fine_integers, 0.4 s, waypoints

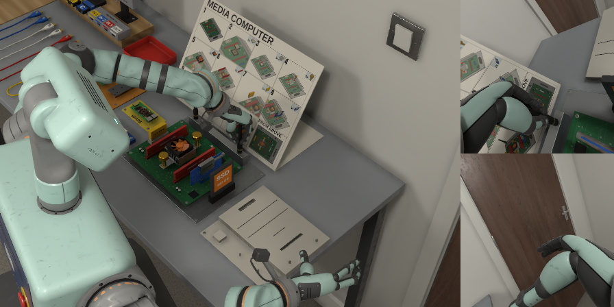R 440 -176 257, 72 60 -34, 67 -74 11, 81, tips 13 -10 103, 18 89 104, 3 90 105. L 533 330 83, -1 1 -100, -96 27 2, 0, tips 13 -35 104, 19 -47 106, 3 -47 105. Base. Camera -85 -733 1306, 34 61 -72, 88 -48 1
43957,-17631,25716,-21473,-9305,-15673,8060,1259,-1033,10330,1784,8897,10428,338,8961,10529,53319,33036,8267,18874,-25026,-231,0,1309,-3497,10357,1882,-4681,10578,282,-4726,10511,0,0,0

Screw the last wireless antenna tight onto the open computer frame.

43964,-17698,25705,-21468,-9289,-15676,8060,1258,-1031,10331,1785,8895,10429,337,8960,10529,53543,33245,8294,7542,-30552,-78,0,1334,-4385,10044,1751,-3825,10253,386,-4322,10384,-8,-5,-2
